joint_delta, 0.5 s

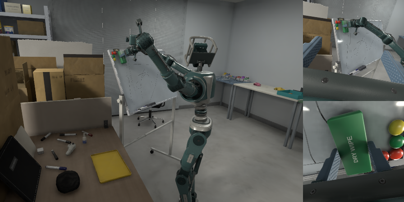R joints 117 -2 -88 38 52 -75 57, 717 -78 694, 87 -27 -42, 30 95 0, 51. L joints 147 73 -86 40 154 -105 136, 330 523 825, 49 -87 3, -87 -49 -4, 110. Torso joints 497. Base. Camera -85 1547 809, 29 -91 -28, -95 -31 4

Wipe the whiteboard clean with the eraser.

R517750491791509467533490 L499500500502500502500500 B500500500
